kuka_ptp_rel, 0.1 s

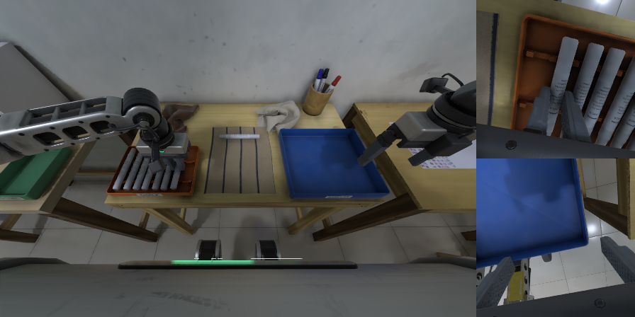R joints -7 102 4 129 97 -80 39, 310 -347 138, 0 0 -100, 0 -100 0, 110. L joints 66 51 -82 121 -108 88 -112, 359 182 33, 0 0 -100, 1 100 0, 16. Torso joints 330. Base. Head 0 56. Camera 111 0 441, 56 0 -83, 0 -100 0

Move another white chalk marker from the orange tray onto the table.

R: PTP_REL {A1 -0.12, A2 0.06, A3 0.10, A4 -0.02, A5 0.03, A6 0.05, A7 0.01}
L: PTP_REL {A1 0.60, A2 0.09, A3 0.49, A4 0.32, A5 0.84, A6 0.68, A7 0.12}
L: GRIP(11.8)
